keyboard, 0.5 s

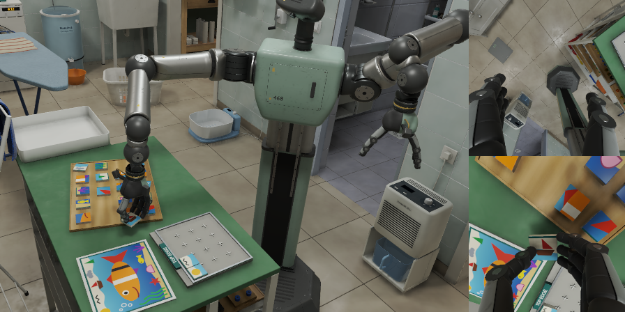R -266 932 1160, -9 99 -4, 52 8 85, 33, tips 0 -26 145, 23 24 146, 0 24 147, -23 24 146. L 492 621 1106, 0 100 0, -98 0 20, 126, tips 0 76 145, 23 -74 147, 0 -74 147, -23 -74 147. Base. Camera 1003, 4 51 86, 100 -7 0

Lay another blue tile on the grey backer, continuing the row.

R> d119 f6 s69 i2 q46 j2 x15 L> d1
